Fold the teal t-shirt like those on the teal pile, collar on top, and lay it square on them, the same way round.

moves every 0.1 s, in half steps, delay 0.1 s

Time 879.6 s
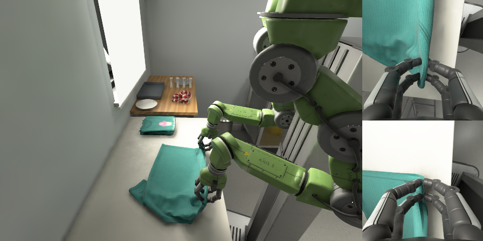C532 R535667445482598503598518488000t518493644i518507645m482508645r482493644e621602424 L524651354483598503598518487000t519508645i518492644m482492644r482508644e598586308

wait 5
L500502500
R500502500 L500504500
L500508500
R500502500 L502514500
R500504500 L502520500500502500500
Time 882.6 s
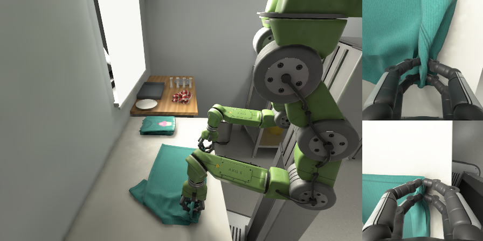C532 R536672445483598503597517484000t518493644i518507645m482508645r482493644e621602425 L512670356494600501598506482000t519508645i518492644m482492644r482508644e587598326

L500500500
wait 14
Rt501521488i500469480m500467479r500531480 Lt499480489i500527484m500528483r500472483
R500498500t501509496i500484492m500483491r500516492 Lt499483492i500523488m500524487r500476487
R500496500t501496501i500502500m500501499r500498500 L500496500t499489495i500517492m500517492r500483492
R500494500t500493502i500507502m500506501r500492502 Lt500499499i500503499m500504499r500496499
R500494500t500488502i500513501m500511501r500487502 L500494500t500509501i500491502m500491502r500509502
R500494500t500493502i500509502m500508502r500490503 L498492500t500506501i500493502m500493502r500508502
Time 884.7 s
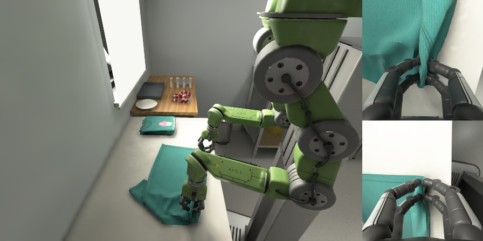C532 R536671445483598503597517484008t518488646i518511646m482511645r482489645e621602425 L512670356494600501598506482002t519510645i518492644m482491645r482508645e587598326

R500492500t500492501i500509501m500509501r500491501 L498490500t500512502i500486503m500487502r500514502
R500488500t500498500i500503500m500503500r500497500 L500488500t500504501i500494501m500495501r500506501
R500484500t500494500i500506500m500507500r500494500 L500484500t500507500i500492500m500492500r500508500
R500480500t500499500i500502500m500502500r500498500 L500482500t500501500i500498500m500498500r500502500
R500480500t500495500i500505500m500506500r500495500 L500482500t500506500i500494500m500494500r500506500
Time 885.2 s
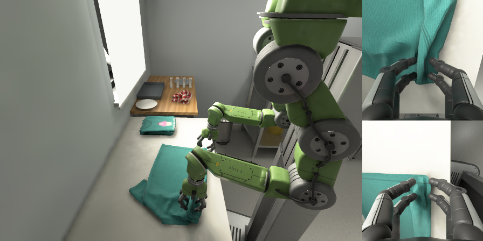C532 R536668445483598503597517484027t518479647i518521647m482521646r482479647e622602425 L512667356494600501598506482024t519520647i518480647m482480647r482520647e587598326

R500480500t500498500i500502500m500502500r500498500 L502484500t500502500i500497500m500497500r500502500
R500470500t500493500i500507500m500507500r500493500 L502478500t500506500i500494500m500494500r500506500
R500458500t500498500i500502500m500502500r500498500 L502470498t500502500i500498500m500498500r500502500
R500456500t500494500i500507500m500506500r500493500 L499460496t500506500i500494500m500494500r500506500e501502504
R498462500500500498500t500499500i500502500m500502500r500498500 L499456496t500502500i500498500m500498500r500502500
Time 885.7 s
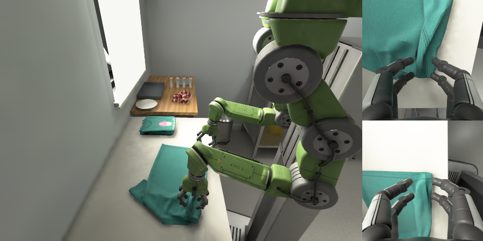C532 R536661444483598503597517484040t518472647i518527647m482528647r482473647e622602425 L512661355494600501598506482037t519527647i518474647m482474647r482526647e587597326

R492472502499500496500t500495500i500506500m500506500r500494500 L499460494t500506500i500494500m500494500r500506500
R484478503499500494500t500498500i500502500m500502500r500498500 L498464492t500502500i500498500m500498500r500502500
R475484506498500492500t500496500i500503500m500504500r500496500 L494470491500500498500t500504500i500496500m500496500r500504500
R467486507500502492500t500498500m500502500r500498500 L489472488499500496500t500502500
R457488509500502492500i500502500m500502500 L484472485t500502500i500497500m500497500r500503500
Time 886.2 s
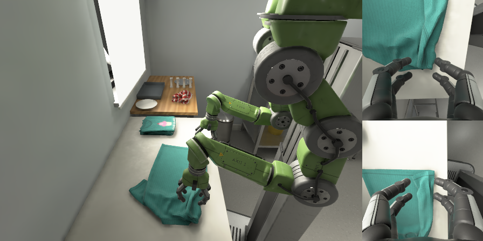C532 R534654445486599503598514484049t518468647i518532647m482532647r482468647e616605426 L512651354494600501598506482047t519532647i518469647m482469647r482531647e587597328

R453490510499500494500 L482474483
R467492507e463508508 L489484488500500498500e487514515
R488496503500500498500e484498503 Le489522506
Le492520502
Re498502500 Le494520501
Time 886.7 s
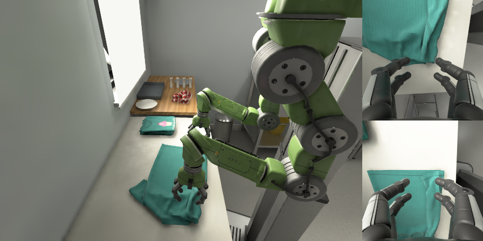C532 R525652447490600502598510483052t518466647i518534647m482534647r482466647e604608429 L509646351496600501598504482051t519534647i518466647m482466647r482534647e585599332

hold
Re500496500 Le494514501
hold
hold
R498500500t500499500i500501500m500501500r500499500e500498500 L500500498t500501500e495508503
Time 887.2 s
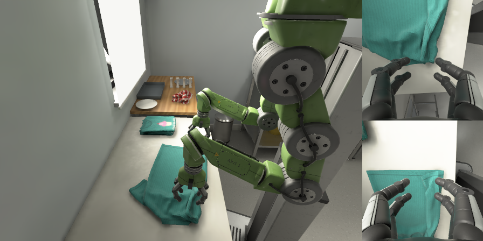C532 R526652447491600502598509483052t518466647i518534647m482534647r482466647e604608429 L509646351496600501598504482051t519534647i518466647m482466647r482534647e584603332

R477496505500500498500 L492492490
R451494511499500496500 L479482478500500498500i500499500m500499500r500501500
R428492516499502494500r500499500 L471478471499500496500
R420494517498502492500t500499500i500501500m500501500 L464480467t500501500
R412492519499500494500 L459484464i500499500m500499500r500501500
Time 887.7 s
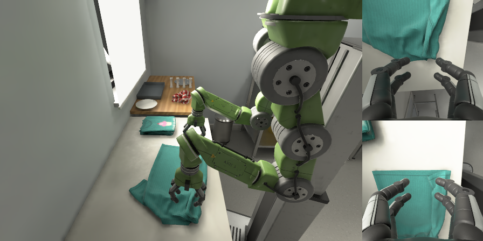C532 R517651449493600502598507483053t518466647i518534647m482534647r482466647e594609431 L506643347497600501598503482052t519534647i518466647m482466647r482534647e579605336

R411494522499500494500r500499500 L459488462497500497500i500499500m500499500r500501500
R416494520499500496500 L463488463
R426496516499500496500 L470490468
R447496511 L480494476500500500500
R467496507500500500500 L486496485
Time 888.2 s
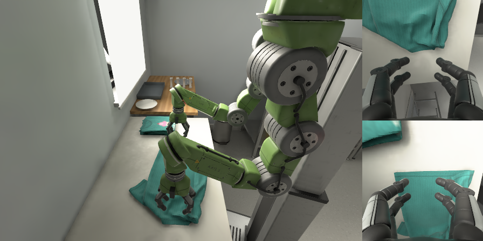C532 R494650454500600500598500483055t518465647i518535647m482535647r482465647e566606438 L495640338500600500598500482054t519535647i518465647m482465647r482535647e567606341

R486498503
hold
hold
hold
hold
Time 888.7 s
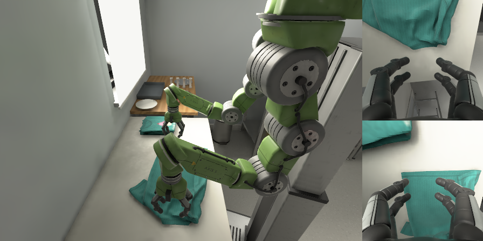C532 R491650455500600500598500483055t518465647i518535647m482535647r482465647e564606438 L494640336500600500598500482054t519535647i518465647m482465647r482535647e566606341

hold
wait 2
R504498501
hold
R502498500
hold
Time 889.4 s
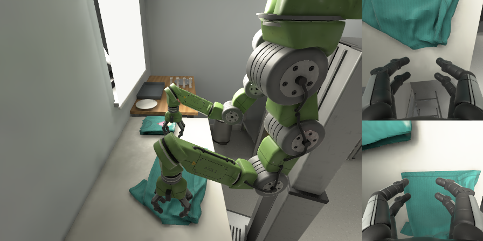C532 R491650455500600500598501483055t518465647i518535647m482535647r482465647e564606438 L494640336500600500598500482054t519535647i518465647m482465647r482535647e566606341

L502502500t500501500i500499500m500499500r500501500
L502508500
L502518500498498500500t500502500i500498500m500498500r500502500
L502530502496496501500e512502499
L505544503494494501500t500503500i500497500m500497500r500503500e518500498
L507556503494492501500
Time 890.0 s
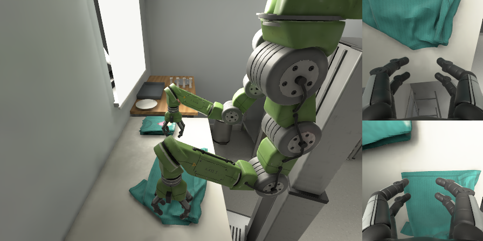C532 R491650455500600500598500483055t518465647i518535647m482535647r482465647e564606438 L494644336500600499599500483057t519537647i518464647m482464647r482536647e567607341

L507562505494490501500t500503500i500497500m500497500r500503500
L505560503492490502500
L505558503492490502500t500503500i500496500m500496500r500504500
L505554503492490502500i500497500r500503500
L504548501495492503500
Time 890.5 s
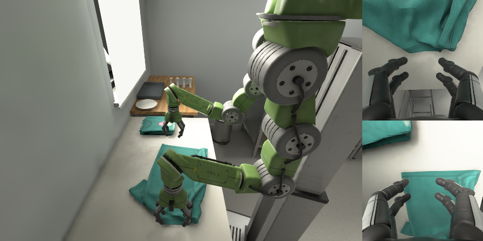C532 R491650455500600500598500483055t518465647i518535647m482535647r482465647e564606438 L495659337500600492600499491064t519540647i518460647m482460647r482540647e571607340

L502544502497494503500
L502538500
L502534500
L502528500
L502520502
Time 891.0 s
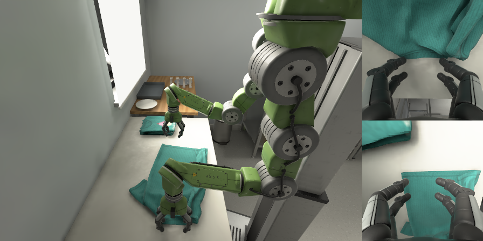C532 R491650455500600500598500483055t518465647i518535647m482535647r482465647e564606438 L495670337499599489600500496067t519542647i518458647m482458647r482542647e572608339

L502512500
L502508500
hold
hold
hold
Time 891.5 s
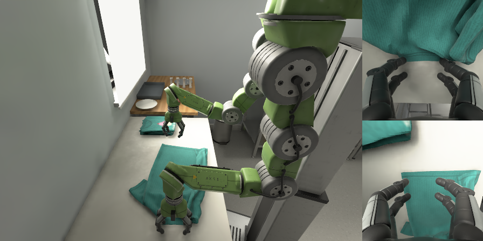C532 R491650455500600500598501483055t518465647i518535647m482535647r482465647e564606438 L495673337499599490600501496067t519542646i518459646m482458647r482542647e572608339

L503504497
hold
L503504495500502498500i500499501
L502504491t499501500
L501504487
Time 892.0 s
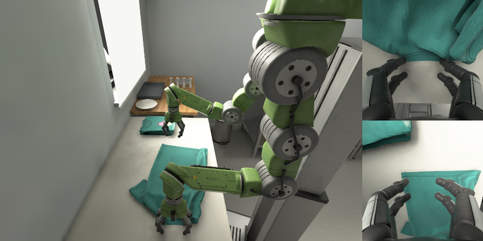C532 R491650455500600500598500483055t518465647i518535647m482535647r482465647e564606438 L495673337498599490600501495068t519542646i518458646m482458647r482542647e572608339

L501504484498502498500i500499501
L502504481498504498500
L502504481500504498500t500502501i500496501m500498500r500502500
L502506481
L500506482500502498500t500502500i500496500r500502500
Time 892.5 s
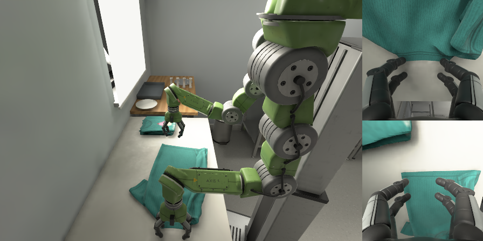C532 R491650455500600500598500483055t518465647i518535647m482535647r482465647e564606438 L494673333498600490600501492072t518544647i518456647m482457647r482543647e572608341

L502506481498504498500
L502506479498504498500t501501500
L502504479498504498500
L500504482t501503500i500497501m500497500r500503500
L501506484498502498500t500503500
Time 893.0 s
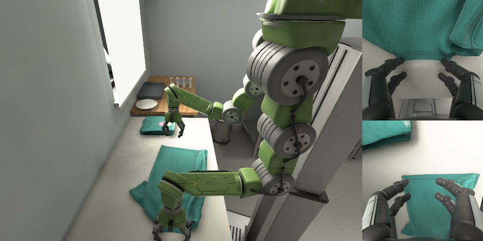C532 R491650455500600500598500483055t518465647i518535647m482535647r482465647e564606438 L493673329498599490599501489075t519545647i518454646m482456647r482544647e571608342

L501506484498502498500t500503500r500502500
L503504485500502498500
L503504487500502498500t499502500
L502506489i500499500
hold
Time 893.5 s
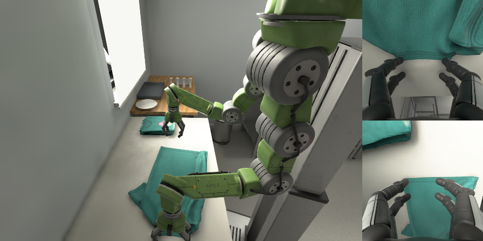C532 R491650455500600500598500483055t518465647i518535647m482535647r482465647e564606438 L493673326497600490599501487079t518547647i518452647m482454647r482546647e570608343

hold
L505504497i500500501
hold
Lt500501500
Lt500500499i500501501
L503502497i500501500
R499500496 L503498497t500499500i500502500m500501500r500499500
R495502495 L503492497t500495501i500507500m500507500r500492500
R492504493t500501500i500499500m500499500r500501500 L502484498t500489500i500515499m500516499r500484499
R490506492 L500476498t500483498i500524497m500525496r500475496
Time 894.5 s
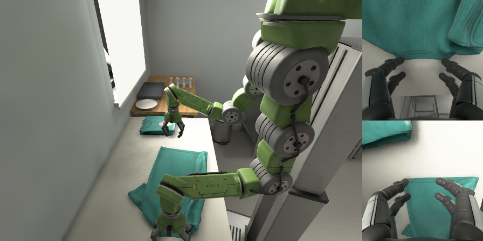C532 R490650454500600500598500483055t518465647i518535647m482535647r482465647e563606438 L493672325498599490599501487072t518544647i518456647m482457647r482542647e570608343

R488508490t500503500i500497500m500497500r500503500 L500472500t501500500i500501500m500501500r500499500
R483510489t500504499i500494499m500494499r500506499 L500470500t500506501i500491501m500490501r500511501
R481512488t500503500i500498500m500498500r500502500 L497470503500502500500t500502501i500494501m500492502r500509502
R481514488t500504499i500495499m500495499r500505499 L486474511502510500500t500501500i500496500m500495500r500505500
R481514488500502500500t500508499i500490498m500490498r500511498 L476478524503520497500t500498500i500503500m500502500r500498500
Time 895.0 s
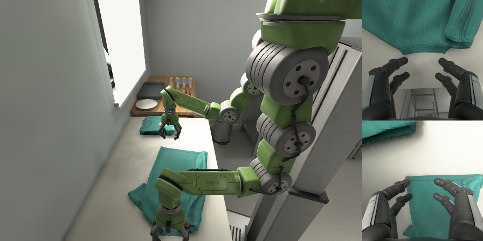C532 R486653452500600500598500483047t518469646i518531646m482531646r482469646e561605438 L492666325498599490599501487063t518540647i518461647m482462647r482538647e570608342

R483514487t500502500i500498500m500498500r500503500 L464478541505524497500t500498500i500504500m500504500r500496500
R483514489t500505499i500493499m500493499r500507499 L453480555508526498500t500492499i500512498m500512498r500488498
R486514491t500498500i500503501m500503501r500496501 L441482568508526498500t500496500i500503500m500503500r500497500
R486514493t500499501i500501501m500501501r500499501 L437484575508524498500t500492499i500511498m500511498r500489498
R488516492r500497501 L437486577507524496500t500499501i500500501m500500501r500500501
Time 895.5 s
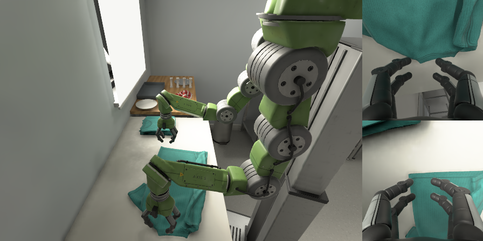C532 R481657449500600500598500482034t518474646i518524645m482524645r482476646e557604438 L482661336498600494594500467047t518533646i518470646m482470646r482530646e559609340

R490516492t500501501i500500501m500500501r500500501 L438490575508524498500t500496499i500507499m500507499r500493499
R492514492t500504499i500495499m500495499r500505499 L443492570506524499500t500488497i500517496m500517496r500483496
R492514493t500503500i500498500m500498500r500502500 L450498562504522499500t500496501i500501501m500501501r500499501
R495516495t500504499i500494499m500495499r500506499 L452502560500520502500t500496500i500504500m500504500r500496500
R495516497t500508498i500489497m500489497r500511497 L454508559499518504500t500503502i500493503m500493503r500507503
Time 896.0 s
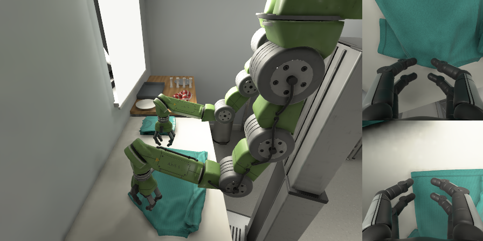C532 R478661447500600500598500482033t518475646i518524646m482524646r482476646e554603437 L466659355500600499586499448025t518523645i518482644m482482644r482518644e542608342

R498516498t500502500i500498500m500498500r500502500 L454514559499518504500
R500516498t500505499i500493498m500493498r500507498 L455518555498518502500t500500501i500498501m500498501r500502501
R502518500t500497501i500505502m500505502r500495502 L461520547498518502500
R502518500 L469520537499516504500t500497500i500502500m500502500r500498500
R502518500 L483522524499514504500t500496499i500505499m500506499r500494499
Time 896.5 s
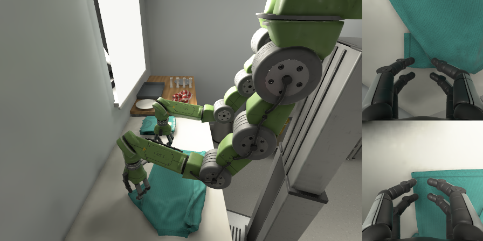C532 R477666447500600500598500482023t518480646i518518645m482519645r482482645e554603437 L453664370498600497575499434032t518524647i518476647m482476647r482524647e528605349

R502516500 L492522512499512504500t500499500i500501500m500501500r500499500
R502518500 L499522504
R502518500 L502522500
R502518500 L502520500
R502516500 L502520500500500500500
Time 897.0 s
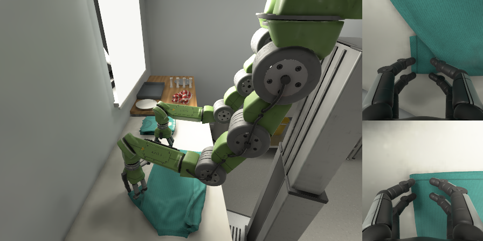C532 R477671447500600500598500482029t518478646i518522647m482522646r482478647e553603437 L451669373496600496570500429029t518522647i518478647m482478647r482522647e527605349

R502512500 L502518500
R502508502 L502512502
R502506502 L502508500
L502504500
R504504499r500499500
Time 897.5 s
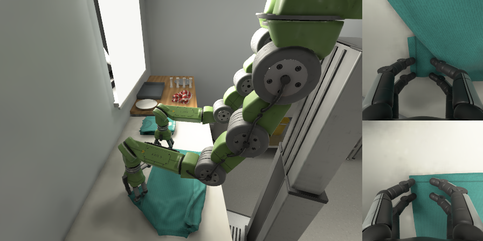C532 R477674447500600500598500482029t518478646i518522647m482522646r482478647e553603437 L451673373496600496570500429029t518523647i518478647m482478647r482522647e527605350

hold
Ri500501500
hold
Rt500502500i500498500m500498500r500502500 Lt500497500i500502500m500502500r500498500
R506504501t500504499i500494498m500494498r500506498 L503504497t500494498i500508498m500508498r500492498
R508504500t500512496i500481493m500481493r500519493 L505504497t500487496i500518494m500518494r500482494
R508504498t500522491i500468485m500468485r500532485 L507502496t500479491i500530486m500530486r500470486
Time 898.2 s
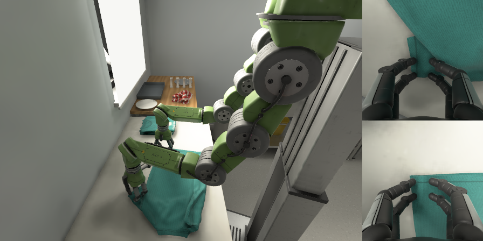C532 R477674447500600500598500482017t518483645i518516644m482516644r482484644e554604437 L451674373496600496570500429015t518516645i518485645m482485645r482515645e527605349

R508502498t500526487i500464480m500464480r500536480 L505500497t500476488i500533481m500533481r500466481
R508500498t500520490i500473485 L505500497t500482491i500524487m500527485r500473485
R508500498i500474485m500472484r500528484 L507500494t500481490i500525486m500528484r500472484
R508500498t500521489i500473484m500471483r500529483 Lt500480489i500527484m500530482r500470482
R508500498t500522488i500473482m500470482r500530482 L505500497t500479489i500528483m500531481r500469481
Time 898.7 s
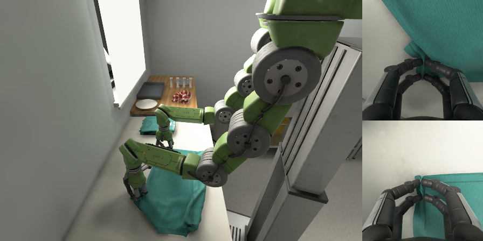C532 R479674446500600500598500482000t518490643i518505641m482508642r482492642e555604437 L452674372496600496570500429000t518509643i518494642m482492643r482508643e528606349

R508500500i500472482 L505500497t500478488i500528482m500531480r500469480
R508500500t500522488m500469481r500531481 L505500497i500529482m500532480
R508502500 L505500495t500478487m500532479r500468479
R508502498 L505500497
Rt500523487m500469480 Lt500477487
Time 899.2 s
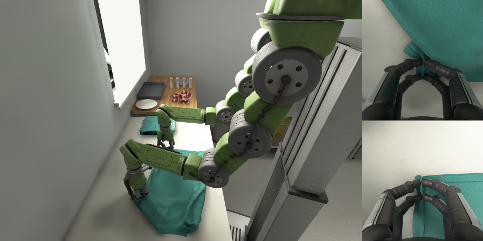C532 R480674446500600500598500482000t518490643i518505642m482508643r482492643e557605437 L453674371496600496570500429000t518509643i518494642m482492643r482508643e529606348

Ri500471482r500532480
hold
Li500530481
Ri500471481m500468480 L502500500m500533479
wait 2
Lr500467479
Rm500468479
hold
R502500500 L502498498
L500496498500498500500
R502498500 L500492498502496500500m500533478
R502494500 L497486497502496500500r500467478
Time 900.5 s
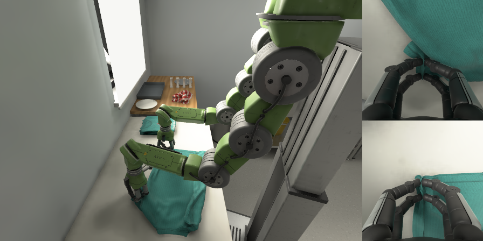C532 R480674446500600500598500482000t518490644i518505642m482508643r482492643e557605437 L453674371496600496571500430000t518509644i518494642m482492644r482508644e529606348

R502490500 L497480497502494498500
R502488500 L497476497502492498500
R504488499i500470481 L497470495502492498500
R506486499 L499466494503490497500
R506484499 L499464496503490497500
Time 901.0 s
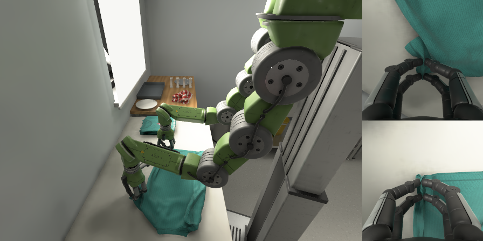C532 R481672446500600500598500482000t518490644i518505642m482508643r482492643e557605436 L452668369498600498575500434000t518509644i518494642m482492644r482508644e528605348

R508484498 L503464495503488497500
R508484500500500502500 L505460495504486499500
R510484498501500504500 L513458495503482503500
R514484497501500504500 L523456493503480505500
R516484497501500506500 L535456490503480503500
